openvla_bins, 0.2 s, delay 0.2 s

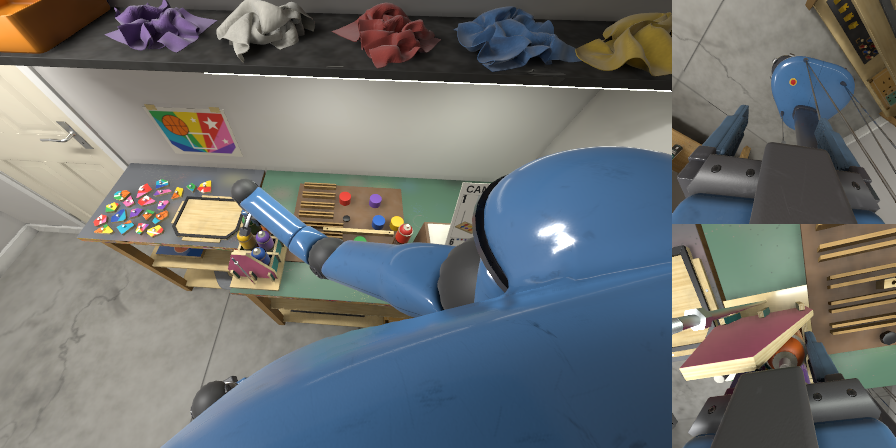R -253 -7 894, 2 37 93, 100 6 -4, 56. L -261 494 701, 0 53 85, 86 -43 27, 94. Base. Head -28 58. Camera 1741, 0 -53 -85

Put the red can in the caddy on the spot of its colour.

128 128 128 128 128 128 152 128 128 128 128 128 128 255 128 128 128 128 128
